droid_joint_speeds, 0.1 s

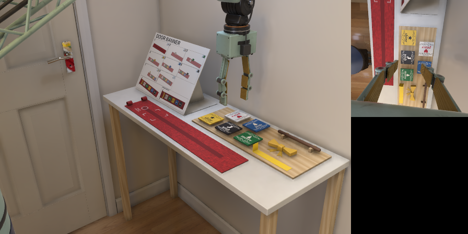R joints -11 60 68 0 54 -74, 988 191 153, -2 -1 -100, 100 -8 -2, 86. Torso joints 231. Base. Camera 103 -730 699, 50 74 -44, 82 -57 -4

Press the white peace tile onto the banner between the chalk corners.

[-0.12, 0.35, -0.63, 0.00, 0.27, -0.05, 0.51, 0.000, 0.000, 0.000, 0.00]
